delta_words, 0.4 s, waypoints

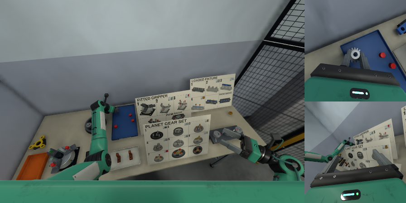R 341 504 230, -79 10 61, 58 43 69, 110. L -320 759 597, 23 80 55, 92 1 -39, 27. Base. Camera 833, 0 75 67, 100 0 0

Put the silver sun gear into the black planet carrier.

R near 1 tipaway 0 L left 110 up 51 near 110 ccw 11 close 27 B500500500
